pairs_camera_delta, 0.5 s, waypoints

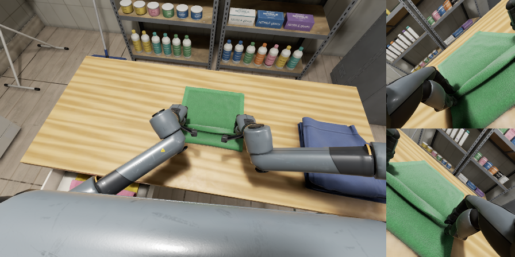R 179 16 738, 0 44 90, 12 -89 43, 0, tips 15 36 125, 24 52 125, 6 53 125, -13 48 121. L -46 -20 756, 0 44 90, -20 88 -43, 1, tips 16 -36 125, 24 -53 126, 6 -54 125, -13 -48 121. Base. Head 5 62. Camera 1482, 0 -47 -88

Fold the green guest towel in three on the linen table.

R: position x=+3 y=-6 z=+7 rotation rx=-0.5 ry=+0.1 rz=-0.1 grip=+9 thumb thumb_x=+3 thumb_y=-2 thumb_z=-1 index index_x=+1 index_y=+11 index_z=-1 middle middle_x=+0 middle_y=+9 middle_z=-1 ring ring_x=-1 ring_y=+12 ring_z=+0 | L: position x=+1 y=-7 z=+6 rotation rx=-0.6 ry=-0.1 rz=-0.3 grip=+10 thumb thumb_x=+1 thumb_y=+5 thumb_z=-2 index index_x=+1 index_y=-11 index_z=-2 middle middle_x=+0 middle_y=-9 middle_z=+0 ring ring_x=-1 ring_y=-14 ring_z=+0 | base forward=+0 left=+0 turn_left=+0.0 | head pan=-0.1 tilt=-0.1
